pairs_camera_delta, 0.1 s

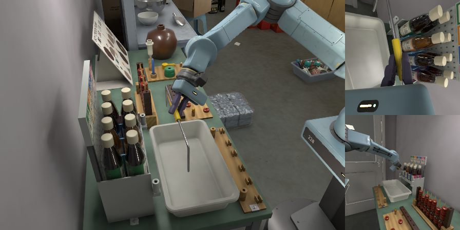R 4 -12 768, -41 89 -18, -72 -44 -54, 13. Base. Camera 726, -2 -79 -61

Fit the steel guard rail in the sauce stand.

position x=-45 y=+0 z=-12 rotation rx=-0.1 ry=+0.1 rz=+0.3 grip=-6 | base forward=+0 left=+0 turn_left=+0.0
